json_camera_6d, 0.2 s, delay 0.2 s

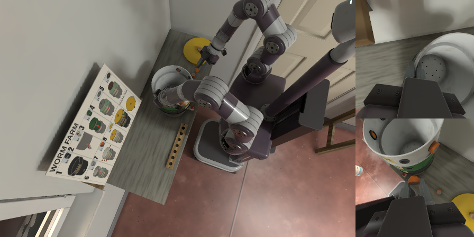R 122 -278 1168, -48 59 65, -53 -78 33, 26. L -108 -108 1113, -35 -7 93, 67 -72 20, 9. Base. Camera 1310, -2 -30 -95
{"right": {"position": [0.122, -0.278, 1.168], "rotation": [-0.704, 0.187, -0.686, -0.528, -0.783, 0.329], "gripper": 0.026}, "left": {"position": [-0.108, -0.108, 1.113], "rotation": [-0.658, -0.691, -0.299, 0.665, -0.720, 0.200], "gripper": 0.009}, "base": [0.000, 0.000, 0.000]}

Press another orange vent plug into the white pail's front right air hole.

{"right": {"position": [0.121, -0.270, 1.119], "rotation": [-0.668, -0.114, -0.736, -0.441, -0.736, 0.514], "gripper": 0.000}, "left": {"position": [-0.109, -0.109, 1.113], "rotation": [-0.655, -0.694, -0.300, 0.664, -0.718, 0.210], "gripper": 0.000}, "base": [0.000, 0.000, 0.000]}
